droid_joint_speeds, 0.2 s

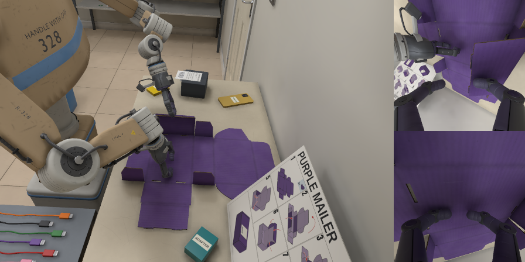R joints 43 19 -71 87 -53 -49 37, 394 -80 8, 32 23 -92, 0 97 24, 25, tips 0 -22 130, 0 20 131. L joints 52 25 -70 109 -58 -42 59, 391 24 136, 37 -49 -79, 0 85 -53, 48, tips 0 33 131, 0 -32 131. Torso joints 586. Base. Camera 450 -689 702, 2 75 -66, 100 2 6

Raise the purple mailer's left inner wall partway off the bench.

[0.00, 0.01, 0.01, 0.02, -0.03, -0.01, 0.02, 0.76, 0.000, 0.000, 0.000, 0.000, 0.000, 0.000, 0.48, -0.32, 0.06, 0.03, -0.87, 0.15, 0.87, 0.60, 0.000, 0.000, 0.000, 0.000, 0.000, 0.000, 0.000, 0.000, 0.000, 0.00]
